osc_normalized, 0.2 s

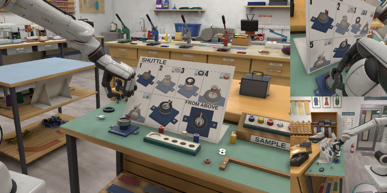R 549 -176 126, 10 3 -100, 46 -89 2, 0, tips 24 54 154, 27 76 157, 9 63 92, -14 60 82, -31 59 74. Camera -317 -595 447, 89 33 -31, 35 -94 2

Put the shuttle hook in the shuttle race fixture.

[-0.055, -0.040, -0.054, -0.054, 0.072, -0.205, 1.00, 0.000, 0.000, 0.000, 0.000, 0.000, 0.000, 0.000, 0.000, 0.000, 0.000, 0.000, 0.000, 0.000, 0.000, 0.000]
